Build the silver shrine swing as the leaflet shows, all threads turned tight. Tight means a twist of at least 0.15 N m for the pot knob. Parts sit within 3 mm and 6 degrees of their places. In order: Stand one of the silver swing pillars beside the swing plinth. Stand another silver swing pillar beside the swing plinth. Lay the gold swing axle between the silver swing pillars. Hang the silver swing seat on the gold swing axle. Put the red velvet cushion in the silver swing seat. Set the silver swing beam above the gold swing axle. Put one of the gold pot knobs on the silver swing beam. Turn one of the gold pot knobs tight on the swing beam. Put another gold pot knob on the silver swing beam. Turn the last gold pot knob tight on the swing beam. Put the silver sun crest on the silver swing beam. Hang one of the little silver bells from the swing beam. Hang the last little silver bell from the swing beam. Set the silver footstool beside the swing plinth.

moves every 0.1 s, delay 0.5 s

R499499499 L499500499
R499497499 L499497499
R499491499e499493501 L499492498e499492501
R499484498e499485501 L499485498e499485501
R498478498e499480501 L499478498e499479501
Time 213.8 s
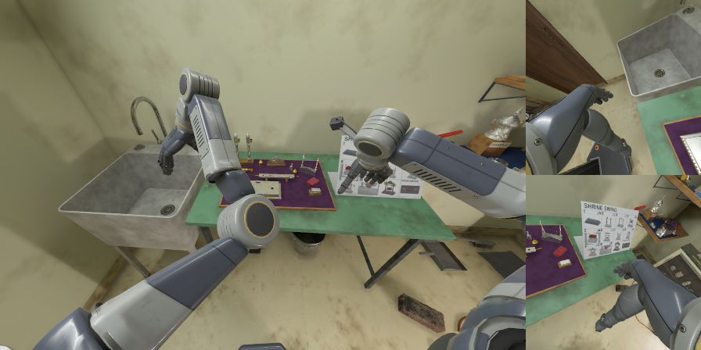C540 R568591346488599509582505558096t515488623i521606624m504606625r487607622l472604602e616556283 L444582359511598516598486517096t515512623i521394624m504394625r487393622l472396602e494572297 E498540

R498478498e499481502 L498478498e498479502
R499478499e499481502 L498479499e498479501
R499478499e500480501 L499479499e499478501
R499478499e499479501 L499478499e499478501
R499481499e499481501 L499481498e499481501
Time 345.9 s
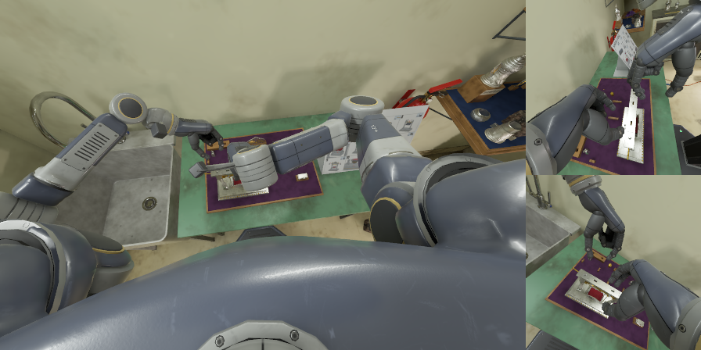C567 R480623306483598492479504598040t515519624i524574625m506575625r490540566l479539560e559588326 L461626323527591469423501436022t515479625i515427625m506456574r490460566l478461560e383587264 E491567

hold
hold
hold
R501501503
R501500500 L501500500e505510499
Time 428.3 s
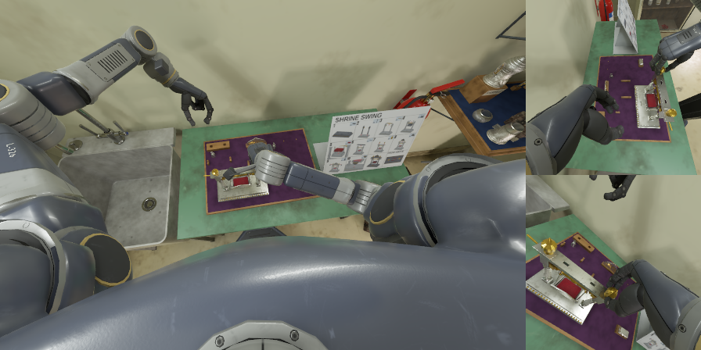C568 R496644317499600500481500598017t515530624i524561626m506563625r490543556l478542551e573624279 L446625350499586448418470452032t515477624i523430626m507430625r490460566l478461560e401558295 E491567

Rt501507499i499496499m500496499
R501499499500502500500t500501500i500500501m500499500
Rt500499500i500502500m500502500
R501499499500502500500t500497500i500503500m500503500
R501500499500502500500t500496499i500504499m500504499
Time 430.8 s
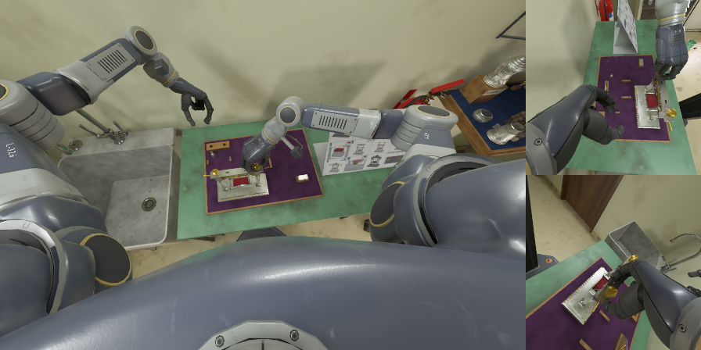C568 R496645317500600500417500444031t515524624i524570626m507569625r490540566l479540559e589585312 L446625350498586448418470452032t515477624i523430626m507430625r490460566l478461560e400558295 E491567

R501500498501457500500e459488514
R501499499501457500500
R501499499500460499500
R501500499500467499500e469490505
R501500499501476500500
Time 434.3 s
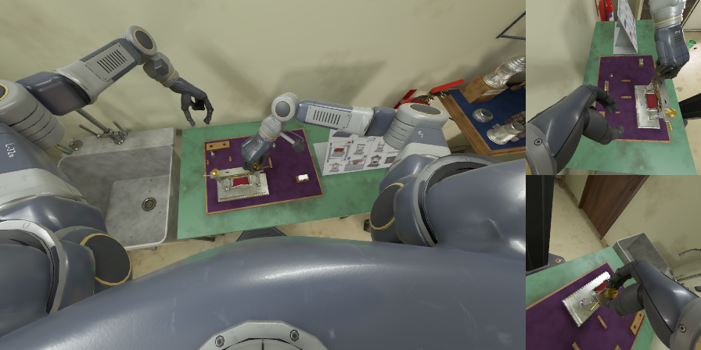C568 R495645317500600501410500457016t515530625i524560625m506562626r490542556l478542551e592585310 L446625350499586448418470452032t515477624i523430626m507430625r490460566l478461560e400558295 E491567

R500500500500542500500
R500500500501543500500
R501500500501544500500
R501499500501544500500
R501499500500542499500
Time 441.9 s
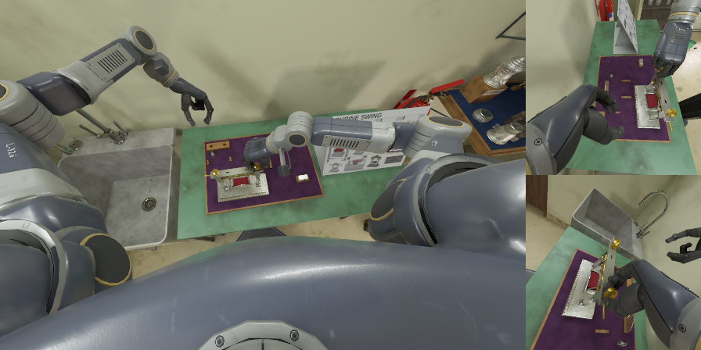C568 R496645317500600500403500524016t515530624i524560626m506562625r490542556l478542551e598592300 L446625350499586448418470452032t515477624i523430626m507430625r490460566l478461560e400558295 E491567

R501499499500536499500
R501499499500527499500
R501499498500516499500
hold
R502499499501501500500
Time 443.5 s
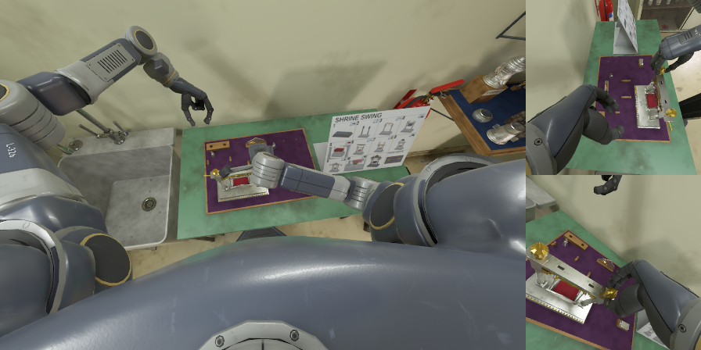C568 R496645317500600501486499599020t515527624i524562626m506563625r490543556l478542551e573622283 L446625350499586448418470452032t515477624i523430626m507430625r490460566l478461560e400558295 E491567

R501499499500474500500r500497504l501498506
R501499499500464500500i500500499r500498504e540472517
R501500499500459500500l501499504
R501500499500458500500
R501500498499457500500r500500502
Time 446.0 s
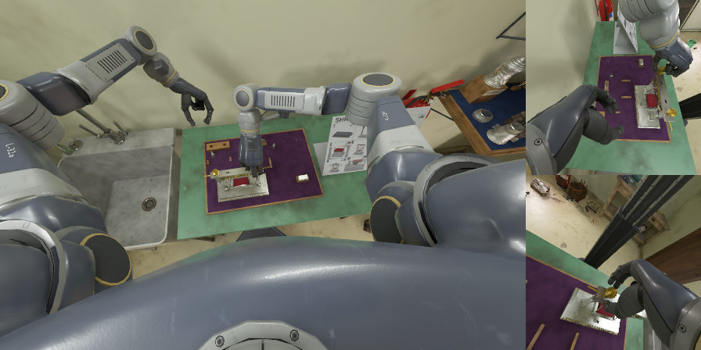C568 R496645317499600500521501402031t515523624i524570625m507570625r490540566l479539559e559576325 L446625350499586448418470452032t515477624i523430626m507430625r490460566l478461560e400558294 E491567

hold
hold
R501499499501499500500t500505500i500496500m500495500
R501499498501498500500
R501500498500498500500t500505500m500495500
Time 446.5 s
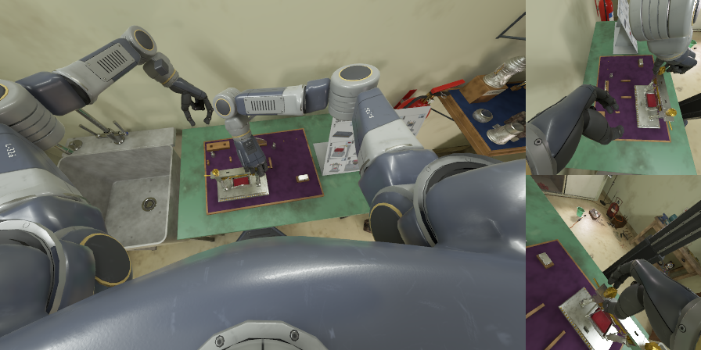C568 R496645317500600500552500415031t515523624i524570625m507570625r490540566l479539559e550574327 L446625350499586448418470452032t515477624i523430626m507430625r490460566l478461560e400558294 E491567

R501500499500498500500t500505500i500496500m500495500
R501499499500498500500t500499500i500496500m500495500
R501499499500498500500t500499500m500497500
R501500499500498500500i500496500m500500499
Ri500496500
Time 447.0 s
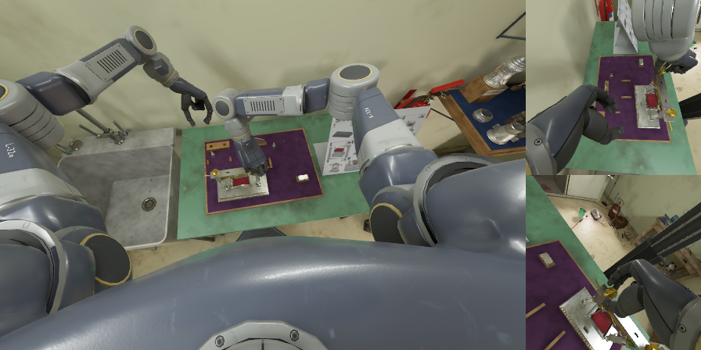C568 R496645317500600501554501416023t515528624i524566625m506565625r490540566l479539559e550574327 L446625350499586448418470452032t515477624i523430626m507430625r490460566l478461560e400558294 E491567

R501500499500507500500i500496500
R501499499500518501500t500505499i499500500m500498500e513501500
R501500499500530501500t500510498i499498499m500495499r500500498l500501498
R501500499500539500500t501508498i499499499m500496499r500500497l501500497
R501500499500542500500t501508498i499497499m499495498e536510493
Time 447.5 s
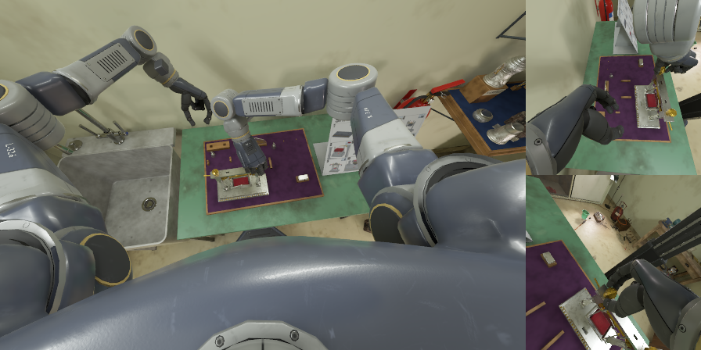C568 R496645317500600501557500418020t515527625i524561625m507563625r490540566l479539559e549573327 L446625350499586448418470452032t515477624i523430626m507430625r490460566l478461560e400558294 E491567

R501500499500542501500t502509498i499496499m499494498r500500497l501500497
R500499499500542501500t502510498r500500497e539509488
R500499499500543500500t502511497i499495498m500493497l500500498
R501500499500543500500t501510498i499496499m500494498r500500497l500500498e539506483
R501500499501542501500t501509498l500500498
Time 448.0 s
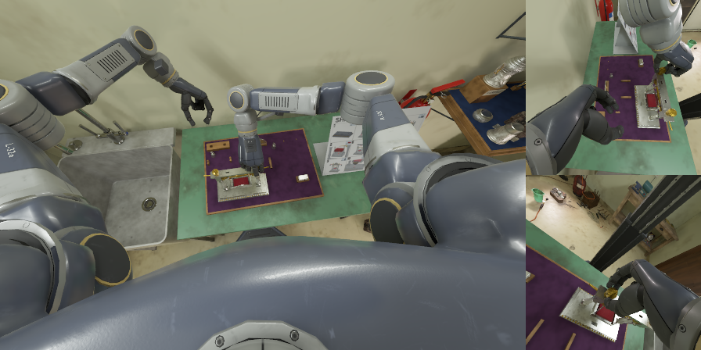C568 R496645317500600501501501400018t515529624i524561625m507563625r490540563l479539557e563577325 L446625350499586448418470452032t515477624i523430626m507430625r490460566l478461560e400558294 E491567

R501499499500542500500r500501497l500501498
R501500499500542500500t502511497i500495498m500493497l500501498e529498483
R501500500500542500500t501509497
R501500499500541500500t502511497r499501499l500501499e520501485
R501500498500539500500t501510497r499501499e515517480
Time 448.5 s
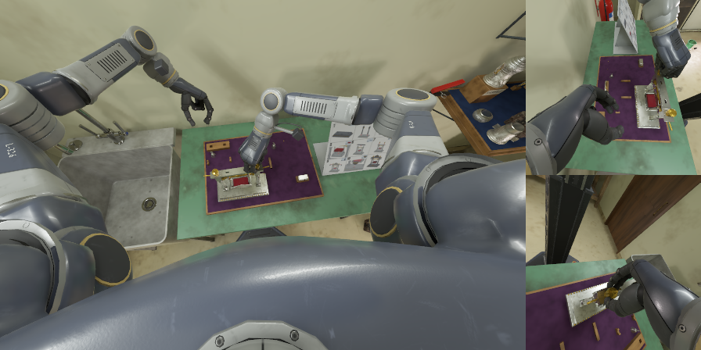C568 R496645317500600501428501431017t515530624i523561625m506562625r491540559l479539554e585581316 L446625350499586448418470452032t515477624i523430626m507430625r490460566l478461560e400558294 E491567

R501500498500539500500i499496499l500501499
R500500499500540500500t501511497r500501499l500501499e501538474
R500500500501541500500t502513497i499495499m499492497
R500499501501543500500r500502499
R500499501501544500500
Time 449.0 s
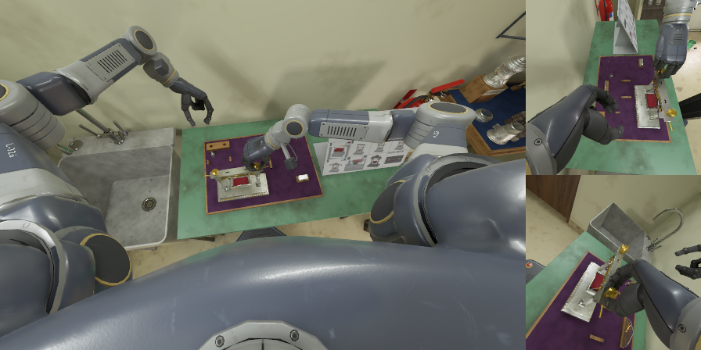C568 R496645317500600500400500502017t515530624i524560625m507562625r490541557l479541552e598583306 L446625350499586448418470452032t515477624i523430626m507430625r490460566l478461560e400558295 E491567

R500499501501543500500
R501499500500542499500e458535484
R501500499500536499500
R501500499501528499500t501512497
R502499498501517499500t500508497i499496498m500494497
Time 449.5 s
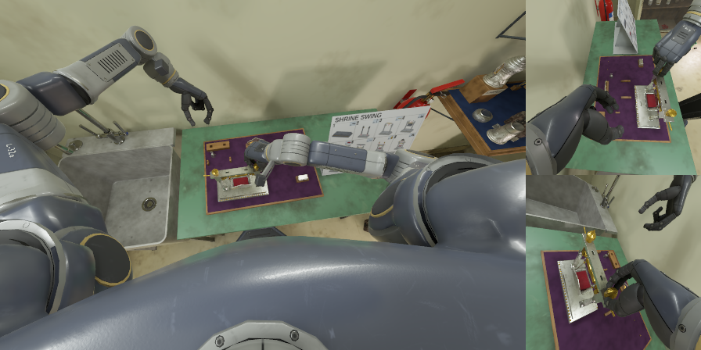C568 R495645317499600500431499573016t515530624i524561625m506562625r490543556l478542551e591608291 L446625350498586448418470452032t515477624i523430626m507430625r490460566l478461560e400558295 E491567

hold
Rt500508498
Ri499497499
Rm500495498
R501499499500500500500t500504499i500499500m500498499
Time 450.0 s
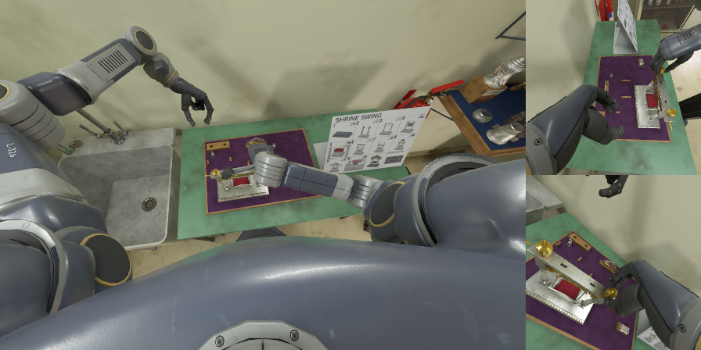C568 R496645317500600501484499599017t515530624i524561625m506562625r490543556l478542551e574622283 L446625350499586448418470452032t515477624i523430626m507430625r490460566l478461560e401559295 E491567

R501499499500501500500t500500499i501500500m500501500
R501499499500502500500t500498500i500502500m500502500
R501499499500503500500t500497500i500503500m500503500
R501500499500503500500t500496500i500504500m500504500
R501500499t500496500i500506500m500506500r500499502l500499501
R501500499500495500500t500498500i500505500r500498506l501498505
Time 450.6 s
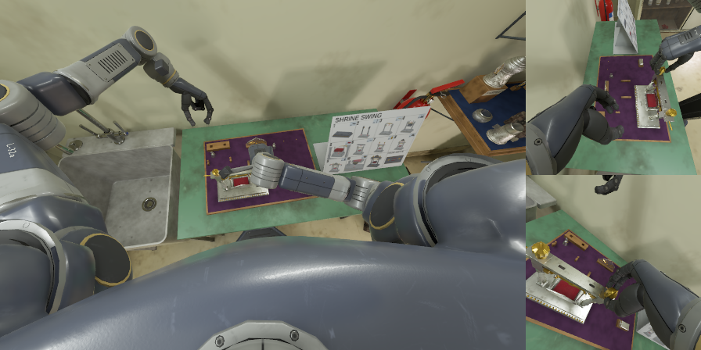C568 R496645317500600501485499599018t515528624i524561625m506563625r490543556l478542551e573622283 L446625350499586448418470452032t515477624i523430626m507430625r490460566l478461560e400559295 E491567

R500500499500485500500i499504500r500498504l500498504
R501500499500474500500r500497504l501499506e531482513
R501499499500464500500r500498504
R501500499500459500500l501500504
R501500498499457500500l500500502
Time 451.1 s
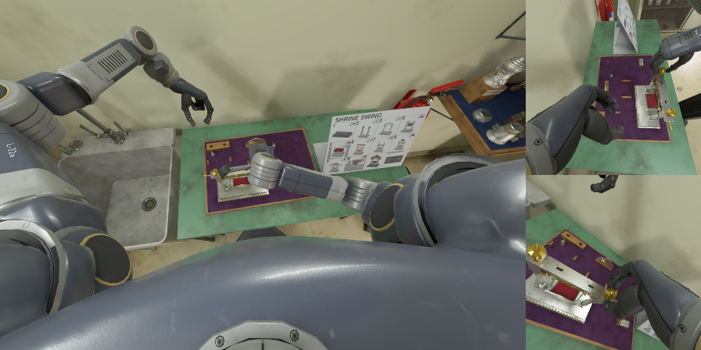C568 R496645317500600501485499599029t515524624i524567625m506569625r490542558l478541552e573622283 L446625350499586448418470452032t515477624i523430626m507430625r490460566l478461560e400559295 E491567

R501500498499457500500r500500502
R500499498500457501500l500500501
R500499498500459501500r500501501
R500499499499461500500r500501501
R499499500499461500500
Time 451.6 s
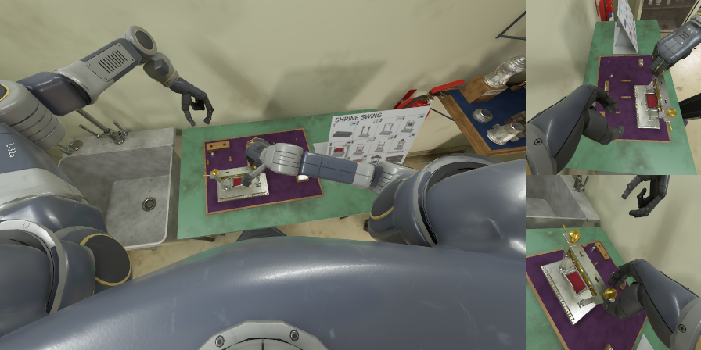C568 R496645317501600501427500568031t515524624i523569625m506570625r490539564l479539559e592607292 L446625350499586448418470452032t515477624i523430626m507430625r490460566l478461560e400559295 E491567

R499498501500461501500
R499498500500461501500
R499499498500459500500
R499499497500458500500
R500499497500458500500e467501518
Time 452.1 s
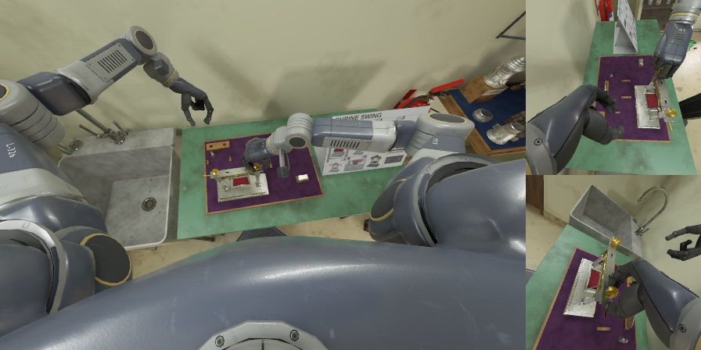C568 R496646317501600500400501497031t515524624i523569625m506570625r490540566l479539560e597581308 L446625350498586448418470452032t515477624i523430626m507430625r490460566l478461560e400558295 E491567

R500500498500457500500
R500500499500457500500e460494519
R501500499500458500500
R501499499500458499500e458491514
R501499498500458499500
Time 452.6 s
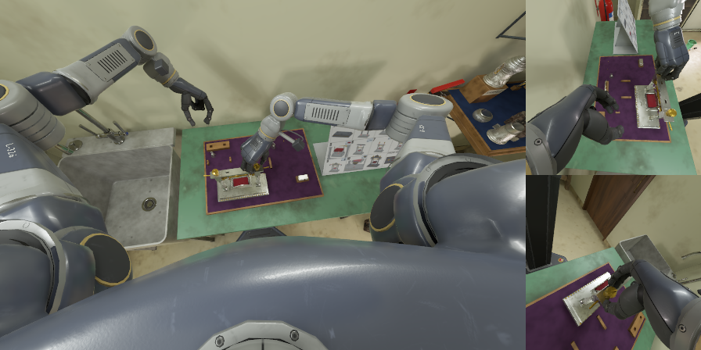C568 R496645317500600501431501428031t515524624i523569625m506570625r490540566l479539560e584581317 L446625350498586448418470452032t515477624i523430626m507430625r490460566l478461560e400558295 E491567

R501500499500458500500e459489509
R501500499500461500500
R501499499501469500500
R501499499501480500500
R502500499500491500500
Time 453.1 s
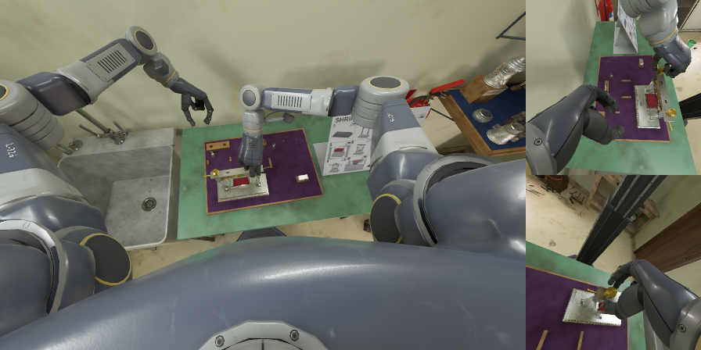C568 R496645316500600500505500400031t515524624i523569625m506570625r490540566l479539560e562577325 L446625350499586448418470452032t515477624i523430626m507430625r490460566l478461560e400558294 E491567

R502500499
hold
hold
R501500499500499500500t500505500i500496500m500495500
R501500499500498500500
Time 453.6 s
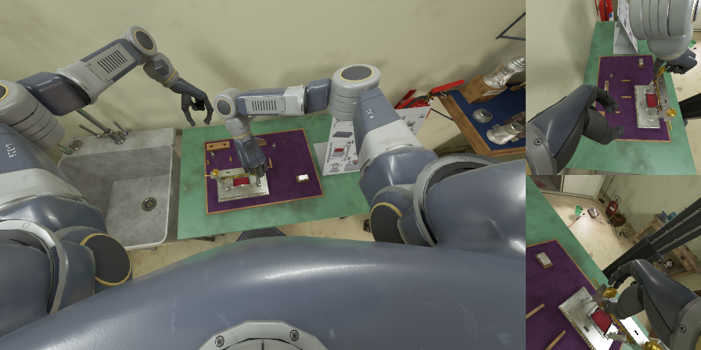C568 R496645317500600500552501415031t515524624i523569625m506570625r490540566l479539560e551574327 L446625350499586448418470452032t515477624i523430626m507430625r490460566l478461560e401558295 E491567

R501500499501498500500m500495500
R501499499501498500500t500504500i500496500m500495500
R501499499500498500500t500504500m500495500
R501500499500498500500t500499500i500496500m500495500
R501500499500498500500i500496501m500500499
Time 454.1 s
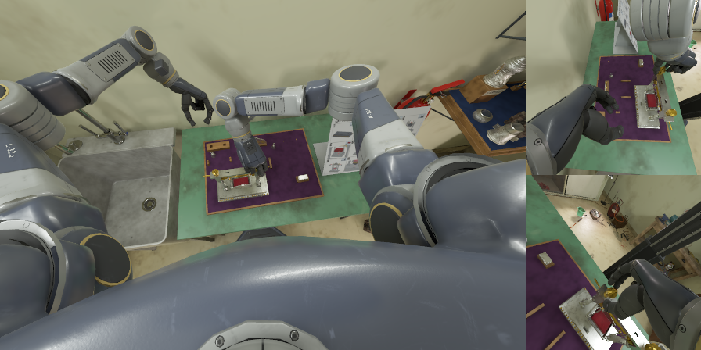C568 R496645317500600500553500415025t515527624i523567625m506567625r490540566l479539560e550574326 L446625350499586448418470452032t515477624i523430626m507430625r490460566l478461560e400558294 E491567

Ri500496500m500501499
R500500499500508500500e504500500
R500500499500518500500t501513497i499495498m500493498r500500499l500500499
R501499499500530500500t502522493i499492496m499488496r500500497l501500497e523506498
R501499498500538501500t501516496i499495498m499492498
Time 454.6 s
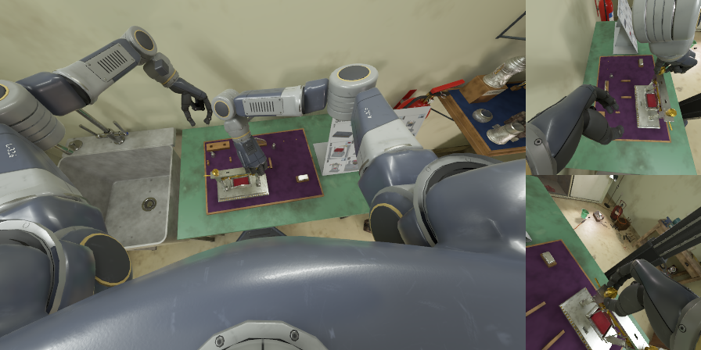C568 R496645317500600501556501417020t515527625i524562625m506562626r490540566l479539560e549574327 L446625350499586448418470452032t515477624i523430626m507430625r490460566l478461560e400558295 E491567

R501499499500542501500t502517495i499493498m499491497r500500497e536508494
R501499499500543501500t502519494i498492497m500490496r500500497l501500498
R501499498500542500500t502521493i498490496m500488495l500500498
R500499499500542500500r500500497l500500498e539506486
R500499499500542500500t503524491i498490496m499487494r500500497l500500498
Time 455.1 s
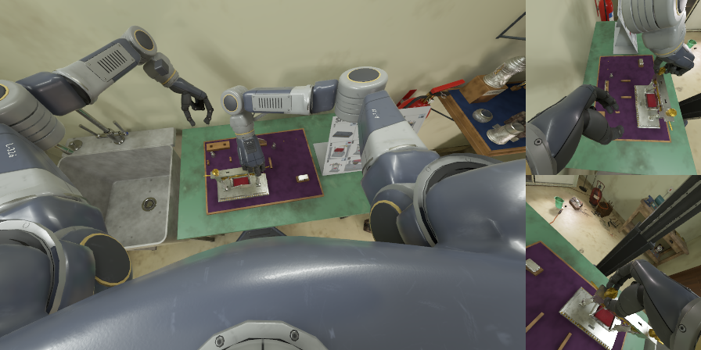C568 R496645317500600501518501402016t515530624i524560625m506562625r490540563l479539557e559576325 L446625350499586448418470452032t515477624i523430626m507430625r490460566l478461560e401558294 E491567

R501499499500542500500t503522493i498491497m499488495l500501498
R501499499501543501500t503521493m499489495r500501497l500501498e535503480
R500499499501543501500t503522493i499490497m500488495l500501498
R500500500500542500500t503520493i499491497l500501498e524492487
R501500499499540500500r499501499e520499486
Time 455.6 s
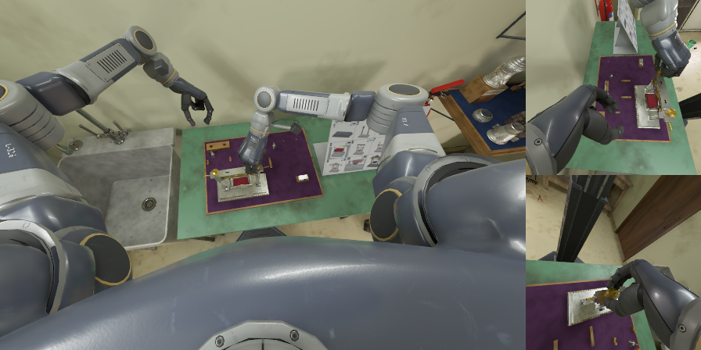C568 R496645317500600500440501420016t515530624i523560625m506562625r490540560l479540554e580580319 L446625350499586448418470452032t515477624i523430626m507430625r490460566l478461560e400558294 E491567

R501500499500539500500l500501499e515516481
R500500499500539500500t502522492i498490496m499487494r499502499
R500500499500540500500t502523492e501539474
R500500499501542500500t502524491i498489496
R500499501501543500500t502523492i498490496
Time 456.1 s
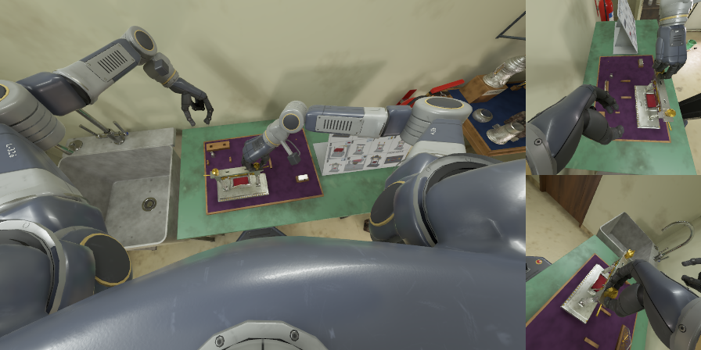C568 R496645317500600501401500487016t515530624i524560625m507562625r490541557l478541551e596580310 L446625350499586448418470452032t515477624i523430626m507430625r490460566l478461560e400559295 E491567

R500499501501543500500t503525491i498488496m499486494
R500499501501544500500t504528489i498487495m499484493
R501499500501543500500t504529488m499484492e459537484
R501499500500536500500
R501499499500527499500i497487495
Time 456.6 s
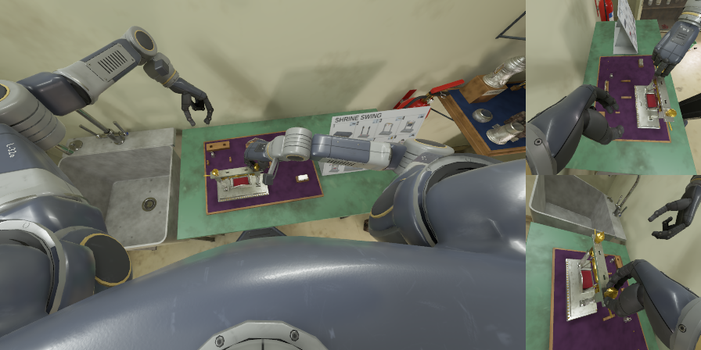C568 R495645317500600500420500560015t515530624i524560625m506562625r490543556l478542551e595602294 L446625350498586448418470452032t515477624i523430626m507430625r490460566l478461560e400559295 E491567

R502499499501516499500
R502499499501507500500
hold
hold
hold
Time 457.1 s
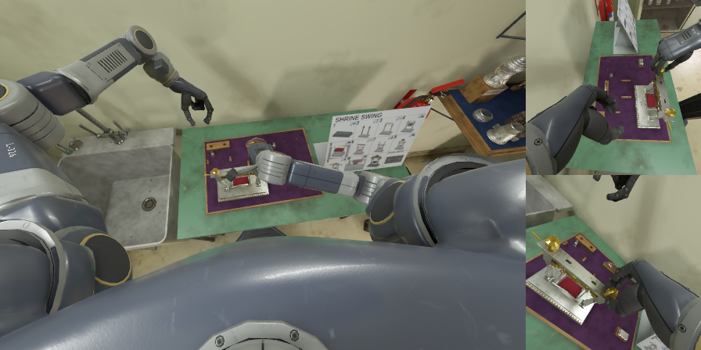C568 R496645317500600500478500598015t514531624i524559625m505562625r490543556l478542551e576620285 L446625350499586448418470452032t515477624i523430626m507430625r490460566l478461560e401558295 E491567

R501499499500503500500
R501499499500507500500t507528489m500483492
R501499499500509500500
R501499499500508500500
R502499499500505500500
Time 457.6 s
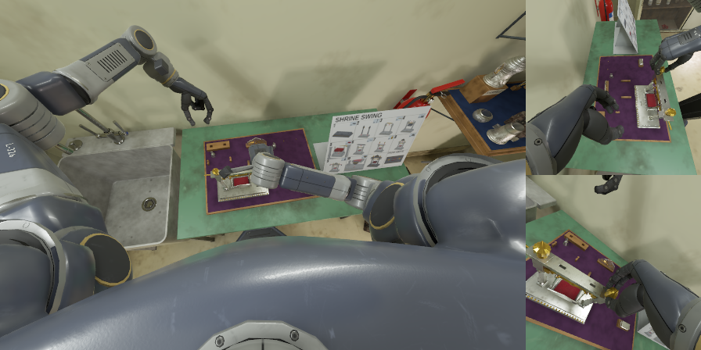C568 R496645317500600501485499599015t513531624i524559625m505562625r490543556l478542551e574621284 L446625350499586448418470452032t515477624i523430626m507430625r490460566l478461560e400558295 E491567

hold
Rt508528488m500483491
hold
hold
R502498499500504500500
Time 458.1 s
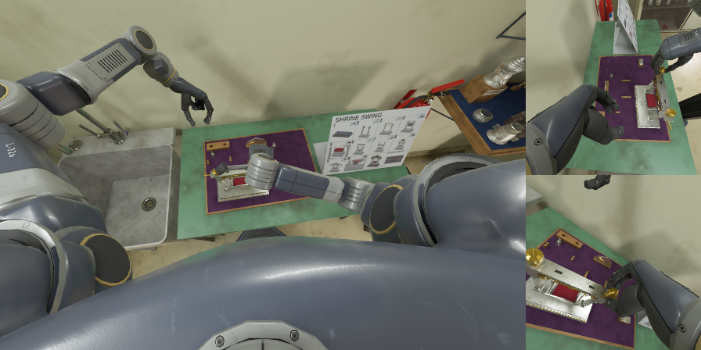C568 R496645317500600500497500600015t513531624i524559625m505562625r490543556l478542551e570623282 L446625350499586448418470452032t515477624i523430626m507430625r490460566l478461560e401558295 E491567

R502498499500508500500
R501499499500509500500t509529489i497487495
R501499499500508500500
R502498499500505500500
hold
R502499499
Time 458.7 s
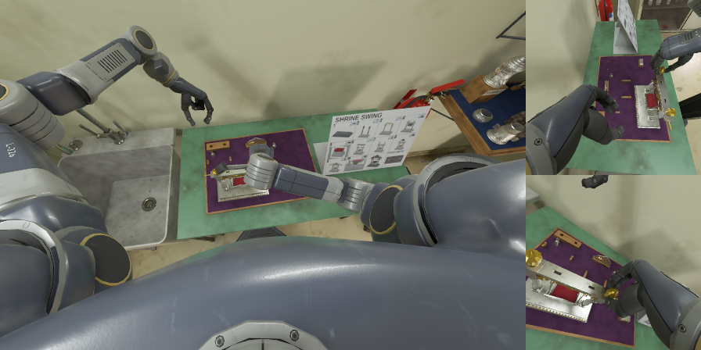C568 R496645317500600500501500600015t513531624i524559625m506562625r490543556l478542551e568624282 L446625350499586448418470452032t515477624i523430626m507430625r490460566l478461560e400558295 E491567

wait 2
R502499499501503500500
R502499499501506500500
R502499499500507500500t510529488
R502499499500506500500
hold
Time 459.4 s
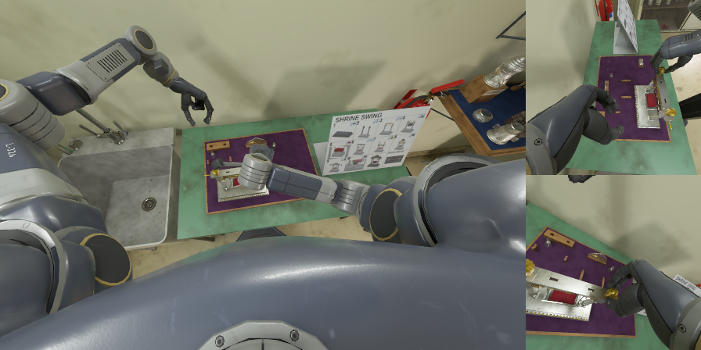C568 R496645317500600500509500600015t513530624i523559625m506562625r490543556l478542551e566624282 L446625350499586448418470452032t515477624i523430626m507430625r490460566l478461560e401558295 E491567

hold
hold
R502498499500495500500
R501499499500489500500e512496502
R501499499500487500500
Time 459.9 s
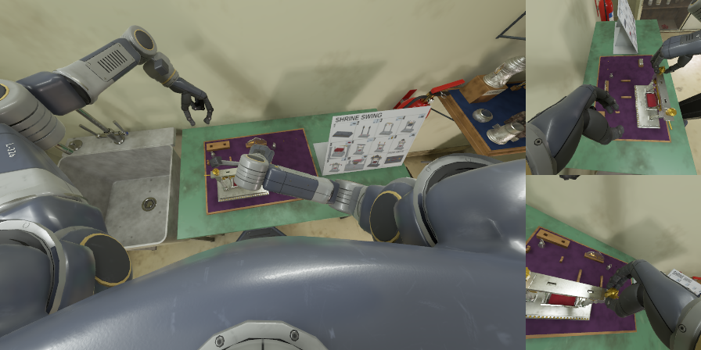C568 R496645317500600501518499598015t513530624i523559625m506562625r490543556l478542551e563625282 L446625350499586448418470452032t515477624i523430626m507430625r490460566l478461560e401558295 E491567

R502499499500488500500
R502499499500493500500
hold
hold
Rt505522492i498489496m500488494
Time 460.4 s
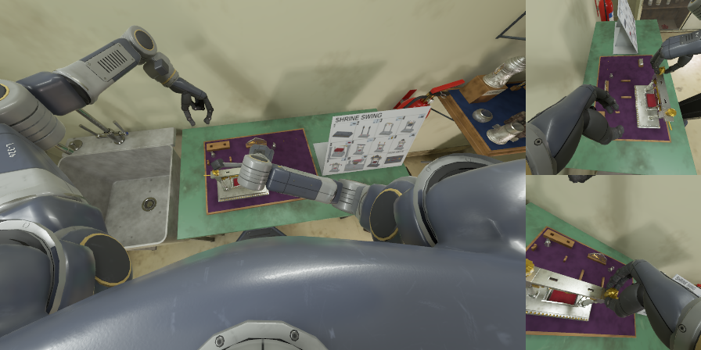C568 R496645317500600500504500600015t515530624i523559625m505561625r490543556l478542551e567624282 L446625350499586448418470452032t515477624i523430626m507430625r490460566l478461560e401558295 E491567

R501498499t502508498i499496499m500496498
Rt500499500i500501500m500501500
Rt500498500i500502500m500502500
Rt500497500i500503500m500503500
Rt501497500i500504500m500504500
Rt500494500i500508500m500507500r500500503l501498502
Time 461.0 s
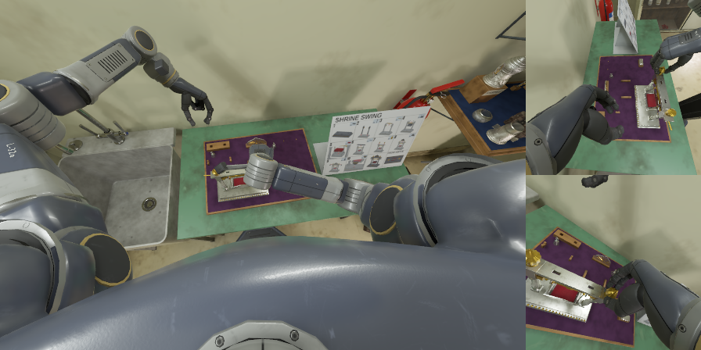C568 R496645317500600500498500600015t517530624i523560625m506561625r490543556l478542551e569623282 L446625350499586448418470452032t515477624i523430626m507430625r490460566l478461560e401559295 E491567

Rt499496500r500499504l500499503
Rt499498500m501504500r500498507l501498506
Rt499500500r500499504l500500504
Rr500500504l500499502
Rr500500502l500500502
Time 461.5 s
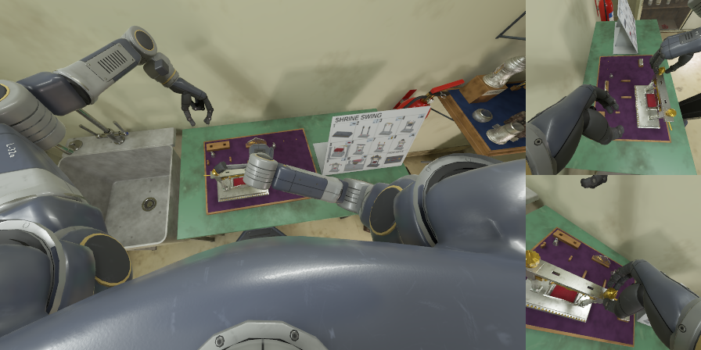C568 R496645317500600500498500600024t517526624i523564625m505565625r490543556l478542551e569623282 L446625350499586448418470452032t515477624i523430626m507430625r490460566l478461560e400559295 E491567

Rr500500502
Rr500500502
Rr500500502l501500501
Rl501500501
Rr500499501
R501498499l500499501
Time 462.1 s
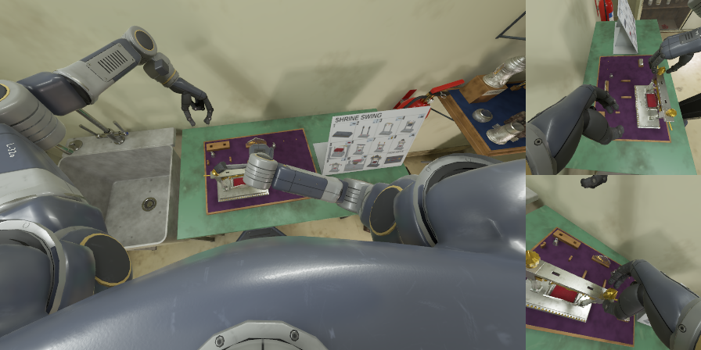C568 R496645317500600500498500600032t516523624i523570625m506570625r490541564l478540558e569623282 L446625350499586448418470452032t515477624i523430626m507430625r490460566l478461560e400559295 E491567

R501491498
R501483498
R501476499
R503473503500499501500
R508480519500498505500
R513492537499498509500e523497496
R512507546497496513500e527499487
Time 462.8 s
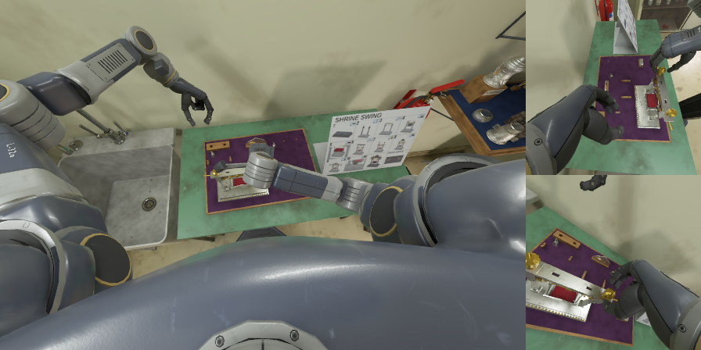C568 R496641317500600500498500600032t516523624i523570625m506570625r490540566l478539559e567623284 L446625350499586448418470452032t515477624i523430626m507430625r490460566l478461560e400559295 E491567

R508518549496494516500e522501483
R505526548496494516500e515501485
R502531545496495515500e509500492
R500536541497496514500e505498499
R500539539498497512500
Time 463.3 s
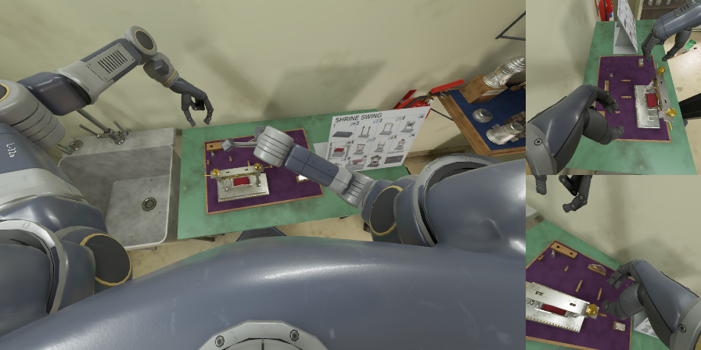C568 R499635331488599498494502600032t516523624i523570625m506570625r490540566l478539560e573621284 L446625351499586448418470452032t515477624i523430626m507430625r490460566l478461560e401559295 E491567

R500542537499498510500
R500543534500499509500
R500543531501500507500
R500542528502500505500
R501535522503500503500e492493517
